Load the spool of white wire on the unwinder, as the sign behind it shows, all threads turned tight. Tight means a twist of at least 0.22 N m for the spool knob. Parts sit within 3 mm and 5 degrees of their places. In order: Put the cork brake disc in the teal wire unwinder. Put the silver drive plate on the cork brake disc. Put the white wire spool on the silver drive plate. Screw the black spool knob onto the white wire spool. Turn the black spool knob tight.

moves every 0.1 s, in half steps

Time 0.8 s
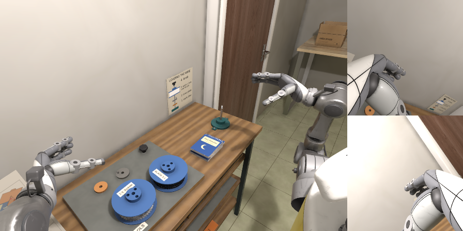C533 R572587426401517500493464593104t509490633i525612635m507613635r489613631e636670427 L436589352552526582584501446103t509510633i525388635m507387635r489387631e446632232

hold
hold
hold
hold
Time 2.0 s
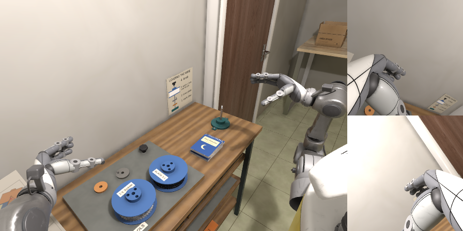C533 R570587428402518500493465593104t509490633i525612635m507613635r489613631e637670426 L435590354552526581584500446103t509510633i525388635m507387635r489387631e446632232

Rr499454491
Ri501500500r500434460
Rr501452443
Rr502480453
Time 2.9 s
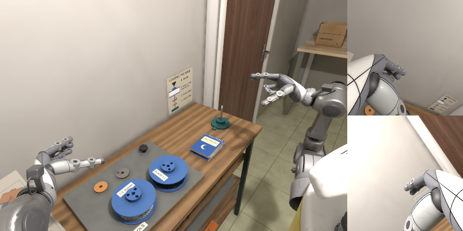C533 R570587428402518499493465593104t509490633i526612635m507613635r489543572e637670426 L435590354552526581584500446103t509510633i525388635m507387635r489387631e446632232

R485494485497490503500
R475490478495482505500e491496508
R463488469490474505500e491492510
R457486461486468506500e485490515
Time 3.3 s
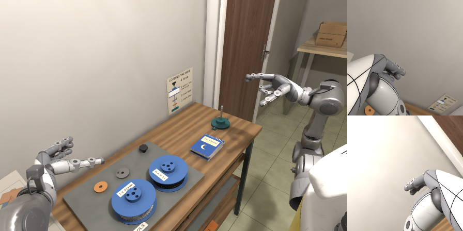C533 R565586423402514486482469593104t509490633i526612635m507613635r489543571e635669427 L435590354552526581584500446103t509510633i525388635m507387635r489387631e446632232

R454484451481462509500e480490517
R451482444474456509500e478488519
R449478438471450508500e476486520
R450474434463446506500e471484523
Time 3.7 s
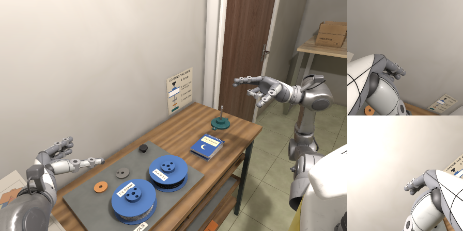C533 R554582411411503454454484587104t509490633i526612635m507613635r489543571e631666432 L435590354552526581584500446103t509510633i525388635m507387635r489387631e446632232

R453472432455442504500e468482524
R454470435448440500500e468482524
R455466439439438495500e466480526
R457462446432438491500e464478523
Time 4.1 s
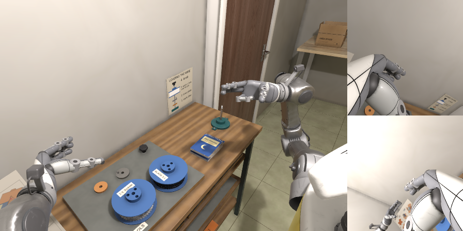C533 R546576398435483426424508565104t509490633i526612635m507613635r489543571e624661437 L435590354552526581584500446103t509510633i525388635m507387635r489387631e446632232

R454460458425440485500e464478523
R448462472417442476500e464476523
R436466490411446468500e465474521
R422474505407452461500e467472520
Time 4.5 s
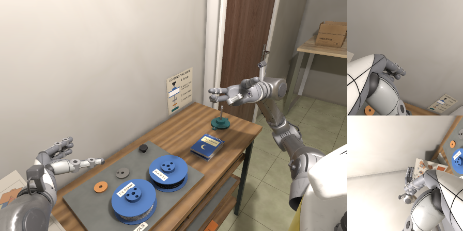C533 R534565390465440428412547503104t509490633i526612635m507613635r489543571e617656442 L435590354552526581584500446103t509510633i525388635m507387635r489387631e446632232

R407486519405456454500e470472518
R391500531401462447500e465470519
R380504541396468443500e459466519
R380494541389472445500e446460522
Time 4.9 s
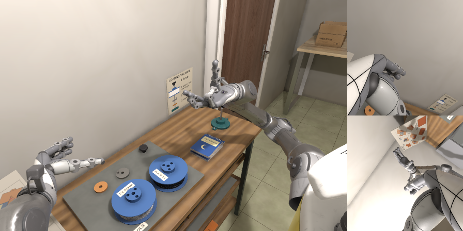C533 R510562399453416472440553440104t509490633i526612635m507613635r489543571e609649446 L435590354552526581584500446103t509510633i525388635m507387635r489387631e446631232

R383486537381474445500e435452523
R384490533373474441500e433440522
R385506530372476438500
R391530525375482435500
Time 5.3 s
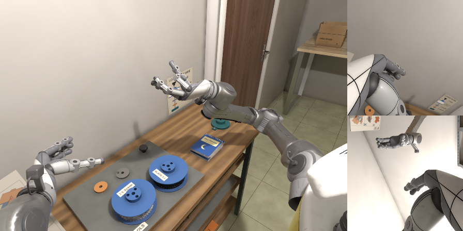C533 R483563409421445528469497405104t509490633i526612635m507613635r489543571e595638451 L435590354552526581584500446103t509510633i525388635m507387635r489387631e446632232

R403548520379488436500e451432513
R416564518386498440500e456430508
R431572516394506443500e463428504
R448578514401516447500e466430503
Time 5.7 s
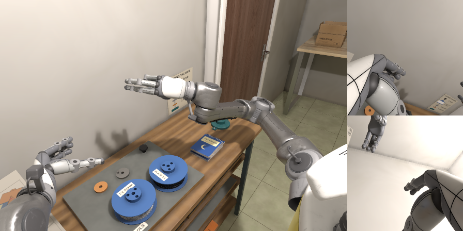C533 R463579415411517543457439434104t509490633i526612635m507613635r489543571e585624452 L434590354552526581584500446103t509510633i525388635m507387635r489387631e446631232

R466580515412524452500e473438501
R480580517421530457500e478442498
R494570519429534463500e484446498
R505566520440538468500e485452496
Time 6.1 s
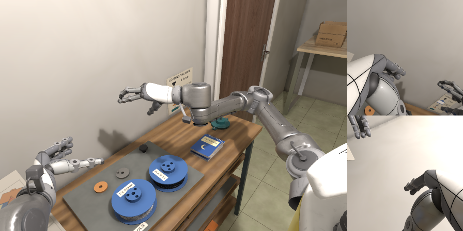C533 R459598419433566533427432487104t509490633i526612635m507613635r489543571e581612452 L435590354552526581584500446103t509510633i525388635m507387635r489387631e446631232

R510556522450538471500e487458496
R517546520459536476500e487462494
R520538518468534480500e487470494
R518530516477530485500e490478497
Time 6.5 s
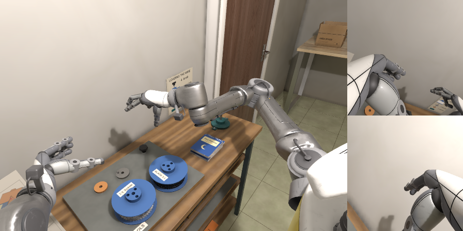C533 R463610423454586524419449528104t509490633i526612635m507613635r489543571e580604451 L435590354552526581584500446103t509510633i525388635m507387635r489387631e446631232

R518522511482524489500e491480495
R514514508488518492500e494488498
R509506505495510496500e494494498
hold
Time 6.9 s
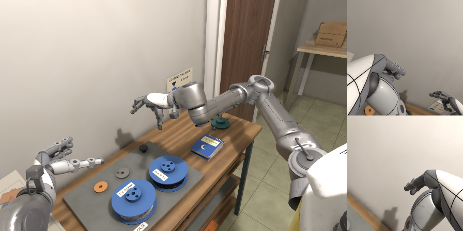C533 R465615425462590521421457543104t509490633i526612635m507613635r489543571e579600451 L435590354552526581584500446103t509510633i525388635m507387635r489387631e446631232

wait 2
R501498498500500500500
hold
R503498497
R504496495
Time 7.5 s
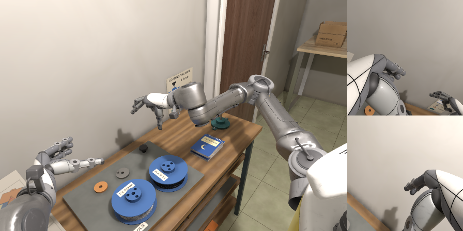C533 R465615425462590521421457543104t509490633i526612635m507613635r489543571e579600451 L435590354552526581584500446103t509510633i525388635m507387635r489387631e446631232

R503496497
hold
hold
R492504491
R480512484499498502500t500502501i500498501m500498500
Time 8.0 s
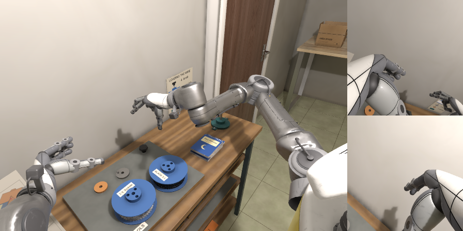C533 R465615425462590521421457543104t509490633i526612635m507613635r489543571e578601451 L435590354552526581584500446103t509510633i525388635m507387635r489387631e446631232

R465524477499496502500t500505501
R452534470499492502500t500511502i500495501m500496500r500500498
R440542462501490504500t500501500i500499500m500498500r499500500
R431546457501488504500t500502500i500498499m500495500r500500501
